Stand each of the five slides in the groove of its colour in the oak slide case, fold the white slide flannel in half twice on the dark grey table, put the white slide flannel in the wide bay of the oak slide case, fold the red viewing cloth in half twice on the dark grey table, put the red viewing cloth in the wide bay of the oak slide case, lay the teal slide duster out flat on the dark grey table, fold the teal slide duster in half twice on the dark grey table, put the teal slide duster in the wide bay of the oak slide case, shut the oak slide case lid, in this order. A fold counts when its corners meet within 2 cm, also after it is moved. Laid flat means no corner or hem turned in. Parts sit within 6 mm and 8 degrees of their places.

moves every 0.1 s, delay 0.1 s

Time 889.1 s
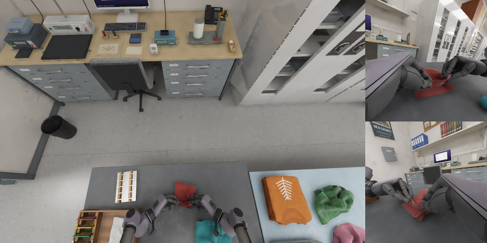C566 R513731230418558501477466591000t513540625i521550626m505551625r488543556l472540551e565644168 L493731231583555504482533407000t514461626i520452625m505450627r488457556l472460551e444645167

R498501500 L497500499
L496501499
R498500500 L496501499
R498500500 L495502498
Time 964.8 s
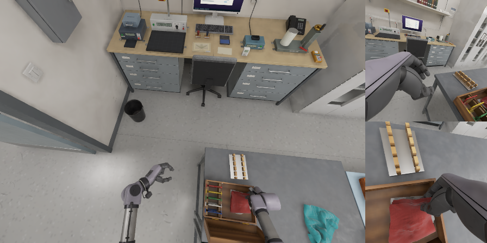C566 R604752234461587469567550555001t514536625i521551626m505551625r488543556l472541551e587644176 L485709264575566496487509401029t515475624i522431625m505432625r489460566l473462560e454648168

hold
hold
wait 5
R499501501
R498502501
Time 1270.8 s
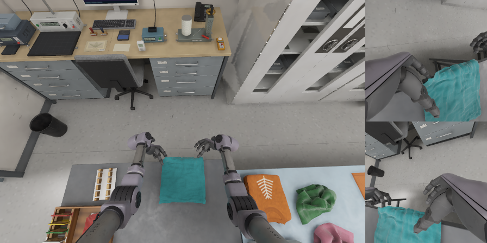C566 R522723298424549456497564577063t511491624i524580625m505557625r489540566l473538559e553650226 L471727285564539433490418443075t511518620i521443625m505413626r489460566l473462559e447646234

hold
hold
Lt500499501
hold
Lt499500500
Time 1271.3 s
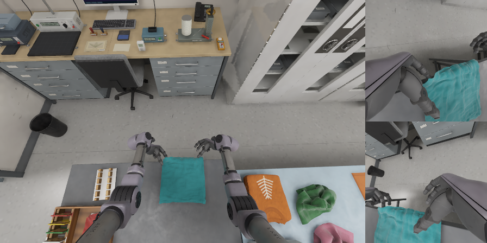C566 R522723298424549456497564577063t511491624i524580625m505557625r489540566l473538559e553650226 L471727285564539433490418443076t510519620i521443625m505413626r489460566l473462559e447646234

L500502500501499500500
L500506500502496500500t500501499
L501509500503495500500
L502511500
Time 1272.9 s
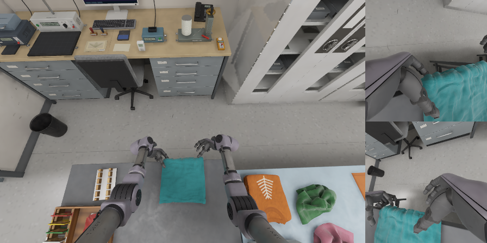C566 R522723298424549456497564577063t511491624i524580625m505557625r489540566l473538559e553650226 L473736283567541438493420440075t510518620i521443625m505413626r489460566l473462559e447645236

Lt500501500
L500502501
L500504502
L499504506
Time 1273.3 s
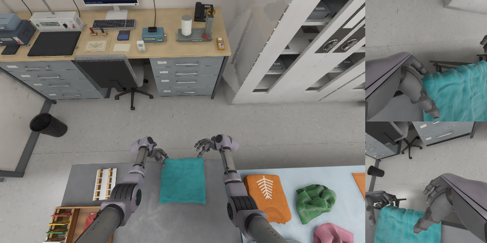C566 R522723298424549456497564577063t511491624i524580625m505557625r489540566l473538559e553650226 L473736283567541438493420440076t510519620i521443625m505413626r489460566l473462559e447644237

L499503511
L499500514
L498494515e497474537
L498493513502500500500e499493510
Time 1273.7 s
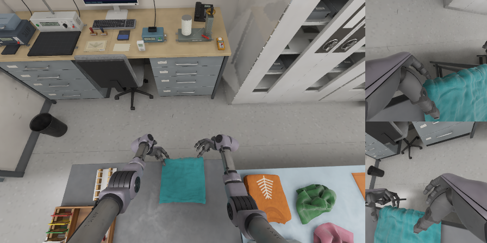C566 R522723298424549456497564577063t511491624i524580625m505557625r489540566l473538559e553650226 L473738287567541438493420440076t510519620i521443625m505413626r489460566l473462559e446637250

L498496509505499500500
L499496503508499501500
L499494501510499501500
L499492503511499500500
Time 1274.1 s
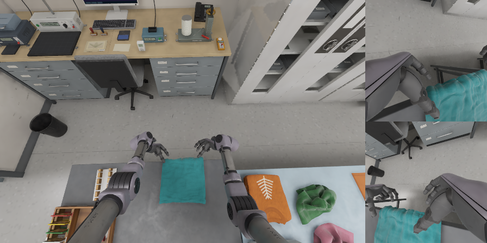C566 R522723298424549456497564577063t511491624i524580625m505557625r489540566l473538559e553650226 L472735291567545441494424435076t510519620i521443625m505413626r489460566l473462559e446641243

L499492505512498500500
L499492504513498501500
L500492502514498501500
L499491502514498500500
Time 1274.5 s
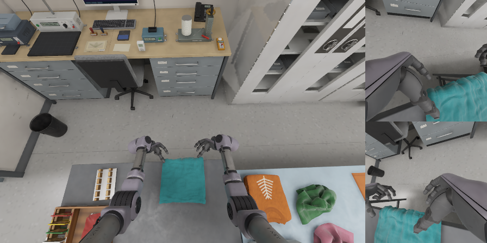C566 R522723298424549456497564577063t511491624i524580625m505557625r489540566l473538559e553650226 L471732293567556452496437422076t510519620i521443625m505413626r489460566l473462559e447648228

L499491501515499500500
L499491500515499500500
L500490499515498500500
L499490498516498501500
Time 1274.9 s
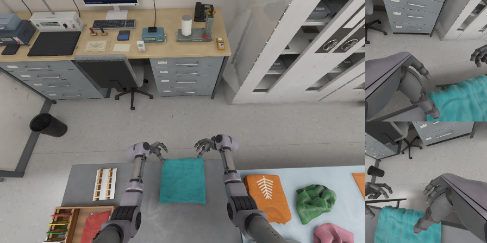C566 R522723298424549456497564577063t511491624i524580625m505557625r489540566l473538559e553650226 L471729294568566466498456410076t510519620i521443625m505413626r489460566l473462559e448651216

L499489498516498501500
L499488497516498501500
L499488497515498500500
L500489497515498500500
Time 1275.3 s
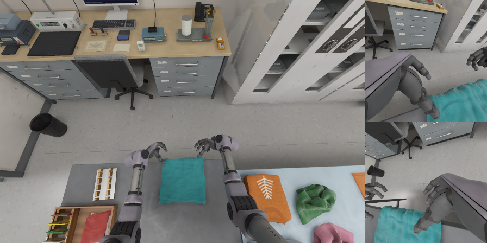C566 R522723298424549456497564577063t511491624i524580625m505557625r489540566l473538559e553650226 L470724294567573485502479402076t510519620i521443625m505413626r489460566l473462559e449653203

L499490497515498501500
L500492496514499501500
L499495496513499500500
L498497496513498500500
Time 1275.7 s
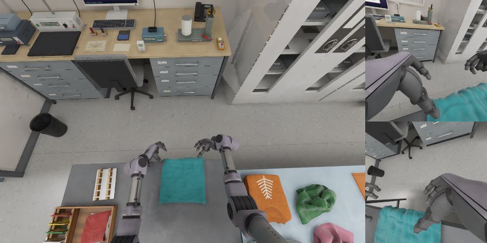C566 R522723298424549456497564577063t511491624i524580625m505557625r489540566l473538559e553650226 L470720293566575503504500400076t510519620i521443625m505413626r489460566l473462559e449653194

L498498495512498500500
L498499493511499500500
L498500493509500500500
L498500495507500500500
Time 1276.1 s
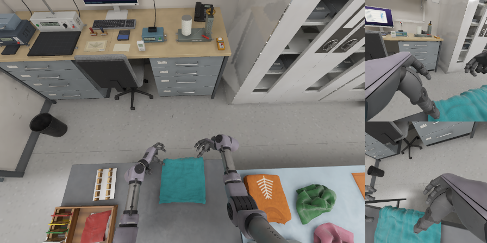C566 R522723298424549456497564577063t511491624i524580625m505557625r489540566l473538559e553650226 L469719292565574518506518402076t510519620i521443625m505413626r489460566l473462559e446652188

L499500497
hold
hold
Lt501494502i500496500m500505500
Lt501489503m500505501
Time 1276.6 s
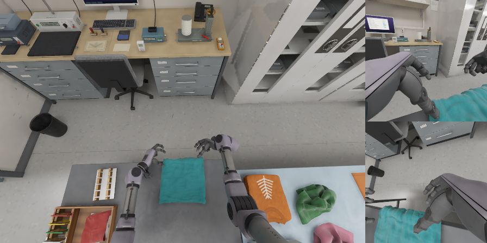C566 R522723298424549456497564577063t511491624i524580625m505557625r489540566l473538559e553650226 L469719290565572522506524403076t510519620i521443625m505413626r489460566l473462559e445652186

Lt502483505i500496500m500504502
Lt503482504i500496500m500504501
Lt503482503i500496500m500504501
Lt503481502i500495500m500504501
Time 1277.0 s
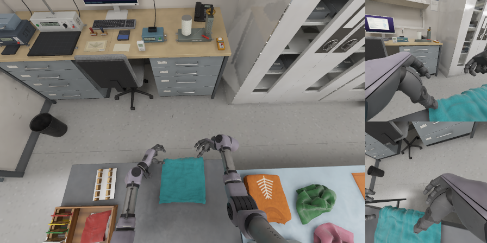C566 R522723298424549456497564577063t511491624i524580625m505557625r489540566l473538559e553650226 L469719290565572522506524403059t512502625i522438625m505419627r489460566l473462559e445652186

Lt503481501i501494501m500504501
Lt502485500i501494501m500505501
Lt501490499i501494500m500506500
Lt501494499i500495500m500507500
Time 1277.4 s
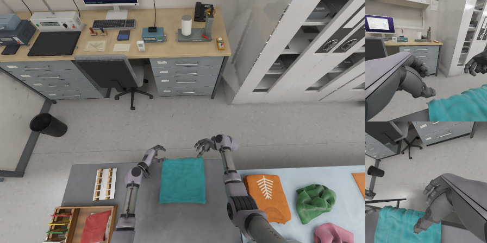C566 R522723298424549456497564577063t511491624i524580625m505557625r489540566l473538559e553650226 L469719290565572522506524403037t516479627i522431626m505424628r489460566l473462559e445652186

Lt501495498i501494500m500507499
Lt501496499i501493500m500507499
Li501494500m500507498
Li501494500m500507499
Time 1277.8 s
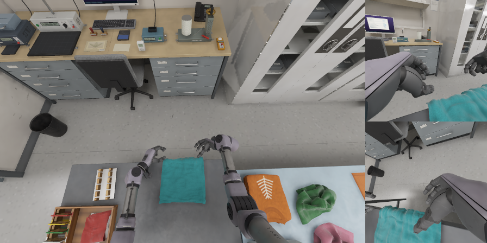C566 R522723298424549456497564577063t511491624i524580625m505557625r489540566l473538559e553650226 L469719290565572522506524403029t517472625i523424626m505432628r489460566l473462559e445652186

Li501494500m500506499
Li501494500m500505499
hold
Li500498499
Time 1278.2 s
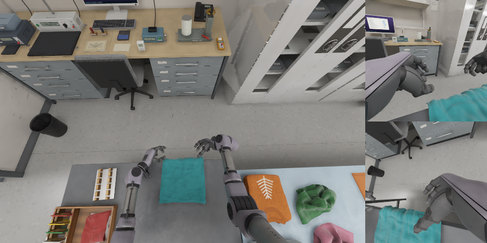C566 R522723298424549456497564577063t511491624i524580625m505557625r489540566l473538559e553650226 L469719290565572522506524403027t517471625i524415626m505441626r489460566l473462559e445652186

hold
hold
L500503497
L501505493
L502508491
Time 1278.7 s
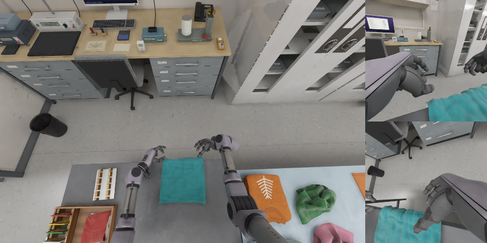C566 R522723298424549456497564577063t511491624i524580625m505557625r489540566l473538559e553650226 L469719290565572522506524403028t517471625i524413625m505443626r489460566l473462559e445652185

L502510491
L501510493
L500511494
L500511496
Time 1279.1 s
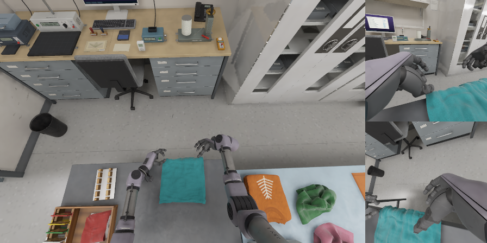C566 R522723298424549456497564577063t511491624i524580625m505557625r489540566l473538559e553650226 L470723286565572522506524403028t517471625i524413625m505443626r489460566l473462559e444652184

L500510498
L500508499
L500505499
L500504499
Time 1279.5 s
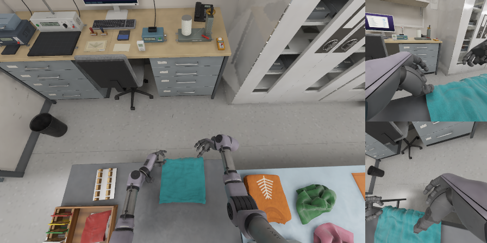C566 R522723298424549456497564577063t511491624i524580625m505557625r489540566l473538559e553650226 L470727285565572522506524403028t517471625i524413625m505443626r489460566l473462559e443652186

L500503500
L500502499
L500502498t499499499
L501501496
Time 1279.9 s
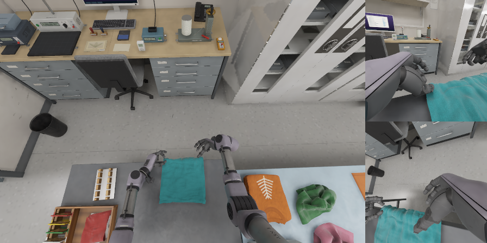C566 R522723298424549456497564577063t511491624i524580625m505557625r489540566l473538559e553650226 L470728285565572522506524403027t518470625i524413625m505443626r489460566l473462559e443652186

L501501495t499501499
L501500495
L500500494t499503500
L500500494
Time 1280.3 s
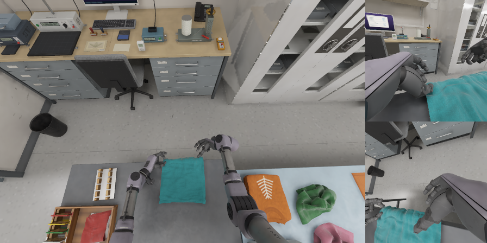C566 R522723298424549456497564577063t511491624i524580625m505557625r489540566l473538559e553650226 L470728283565572522506524403026t517469623i524413625m505443626r489460566l473462559e443652185

L500500494t499502501
L500500495t500501502
L501501496t500500502
hold
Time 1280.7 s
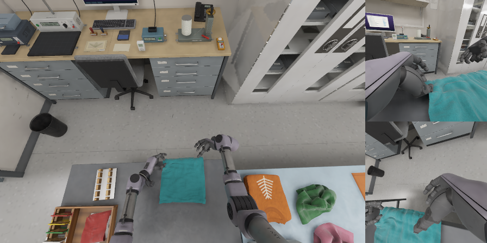C566 R522723298424549456497564577063t511491623i524580625m505557625r489540566l473538559e553650226 L470728281565572522506524403026t518469624i524413625m505443626r489460566l473462559e443651183

Lt499502501
Lt498505501
Lt498508500
hold
L500501498502499501500
L499501496503499501500t498507499
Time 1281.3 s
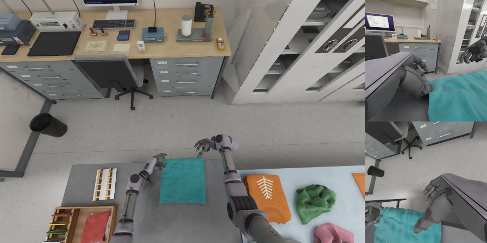C566 R522723298424549456497564577063t511491623i524580625m505557625r489540566l473538559e553650226 L470728281565572523506525403027t518470624i524413625m505443626r489460566l473462559e443651182

L499501495503500500500t498505499
L500501496503500500500t499503500
L500501496t499498501
L501501496t500496501
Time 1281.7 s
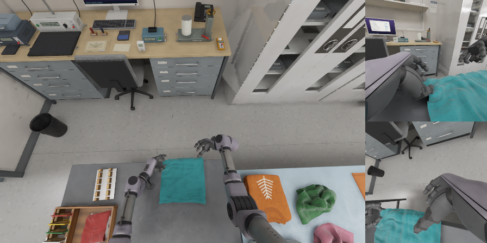C566 R522723298424549456497564577063t511491623i524580625m505557625r489540566l473538559e553650226 L470728279565572526507529405028t518471623i524413625m505443626r489460566l473462559e442651181

L501501496
L501501496
L500501495
L500501495m500503499
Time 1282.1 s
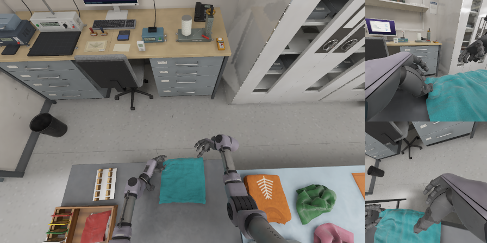C566 R522723298424549456497564577063t511491624i524580625m505557625r489540566l473538559e553650226 L470728278565572527507529405026t518468624i524413625m505440626r489460566l473462559e441651180

L501501496m500506497
L501501496m500508496
hold
hold
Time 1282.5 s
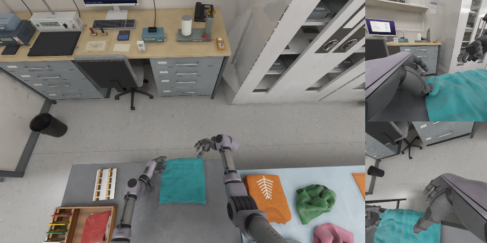C566 R522723298424549456497564577063t511491623i524580625m505557625r489540566l473538559e553650226 L470728276565572527507529405024t518468624i524413625m505444624r489460566l473462559e441650179

Lm500503499
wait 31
L500501501
L500501503
L500500504
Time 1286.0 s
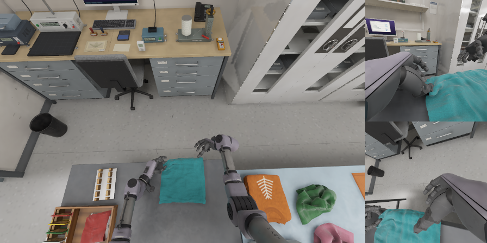C566 R522723298424549456497564577063t511491623i524580625m505557625r489540566l473538559e553650226 L470728277565571527507529405023t518468624i524413625m505447623r489460566l473462559e441650179

L499500505
L499500507
L500500507
L500500506
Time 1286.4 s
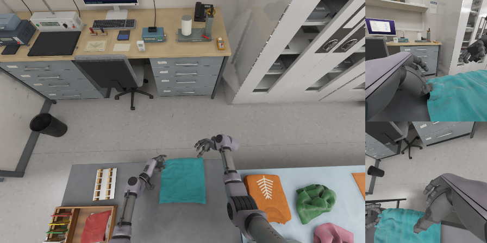C566 R522723298424549456497564577063t511491623i524580625m505557625r489540566l473538559e553650226 L470728279565572526507529405022t518468624i524413625m505448622r489460566l473462559e441651180

L500500505
L500500505
L500500504
L500498502
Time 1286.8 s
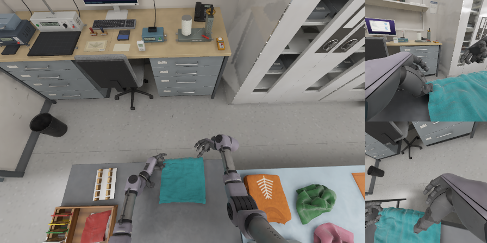C566 R522723298424549456497564577063t511491623i524580625m505557625r489540566l473538559e553650226 L470728281565572526507529405022t518468624i524413625m505448623r489460566l473462559e442651182

L500495500
L499491500
L497489502
L495488504
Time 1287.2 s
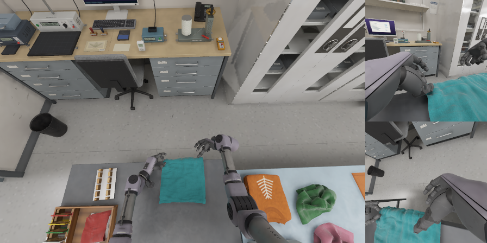C566 R522723298424549456497564577063t511491623i524580625m505557625r489540566l473538559e553650226 L469725282565572526507529405022t518468624i524413625m505448623r489460566l473462559e442651181

L494487505
L496490506
L497494505
L499497503
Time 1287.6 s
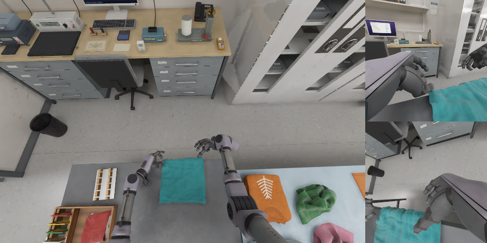C566 R522723298424549456497564577063t511491623i524580625m505557625r489540566l473538559e553650226 L467721284565572526507529405022t518468624i524413625m505448623r489460566l473462559e442651180

hold
hold
L498500505501502502500
L496500510501504504500
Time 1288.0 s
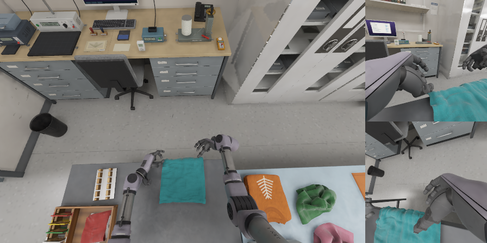C566 R522723298424549456497564577063t511491623i524580625m505557625r489540566l473538559e553650226 L467721284564572526506529405022t518468624i524413625m505448623r489460566l473462559e441651180

L495500514501504505500
L495500514501504505500
L495501514501505506500
L494501515501505507500
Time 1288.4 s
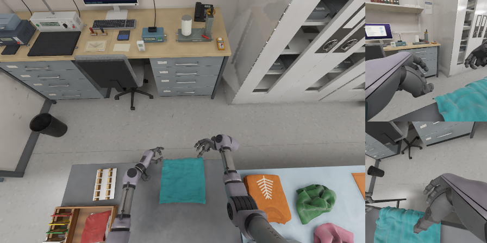C566 R522723298424549456497564577063t511491623i524580625m505557625r489540566l473538559e553650226 L465721289561575524499531405022t518468624i524413625m505448623r489460566l473462559e440652185

L493501516501505507500
L493502515501506507500
L492502514501506508500
L492503513501506508500
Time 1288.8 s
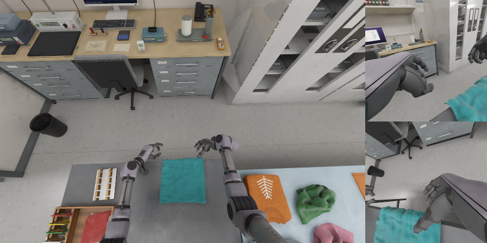C566 R522723298424549456497564577063t511491623i524580625m505557625r489540566l473538559e553650226 L462722296554582520486532406022t518468624i524413625m505448623r489460566l473462559e439653193

L491505512501507508500
L490506512501507508500
L489509511502506508500
L489512509502507508500
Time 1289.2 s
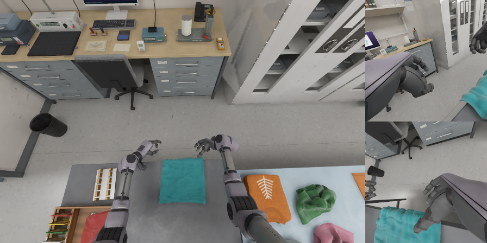C566 R522723298424549456497564577063t511491623i524580625m505557625r489540566l473538559e553650226 L457724301546587516474531409022t518468624i524413625m505448623r489460566l473462559e437653200

L488514509501507509500
L488515509501507509500
L490517507501507508500
L492518505501507508500
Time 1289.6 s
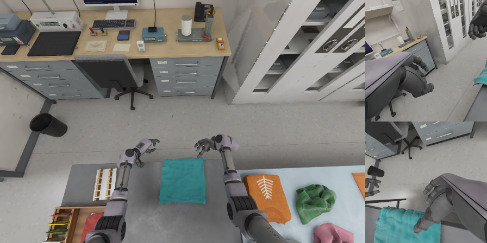C566 R522723298424549456497564577063t511491623i524580625m505557625r489540566l473538559e553650226 L452731305536592514460529413022t518468624i524413625m505448623r489460566l473462559e435652209

L494517504502506508500
L496516504502506508500
L498516503501506508500
L499515503501506508500
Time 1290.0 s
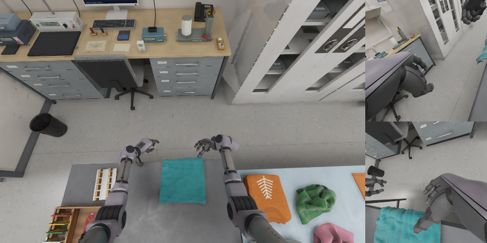C566 R522723298424549456497564577063t511491623i524580625m505557625r489540566l473538559e553650226 L449737307528595513450526417022t518468624i524413625m505448623r489460566l473462559e434650218

L499516502501506508500
L499516502501505507500
L499515502501505506500
L499514501501505506500
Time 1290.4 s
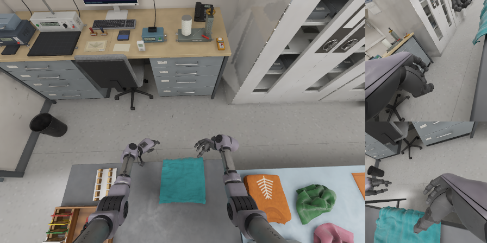C566 R522723298424549456497564577063t511491623i524580625m505557625r489540566l473538559e553650226 L448745308518598513440521423022t518468624i524413625m505448623r489460566l473462559e436649226

L500513501501504505500
L500511500500503504500
L500506500500502503500
hold
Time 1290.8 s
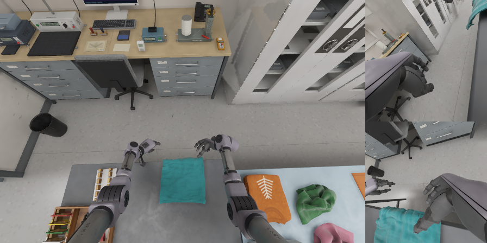C566 R522723298424549456497564577063t511491623i524580625m505557625r489540566l473538559e553650226 L448750308512598513434517427022t518468624i524413625m505448623r489460566l473462559e436645235

hold
hold
Lt498511501i499507500m500499501
Lt497518501m500497502
Lt497520502m500496502
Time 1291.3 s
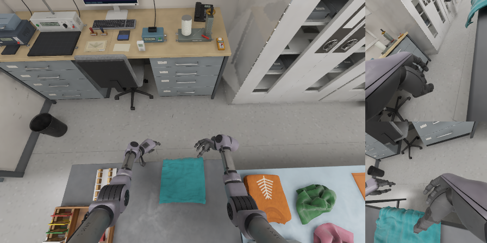C566 R522723298424549456497564577063t511491623i524580625m505557625r489540566l473538559e553650226 L448750308511599513434517427023t518468624i524414625m505448623r489460566l473462559e436645235

Lt497520500i500501500
Lt497516500m500498501
Lt498514498
Lt498512498
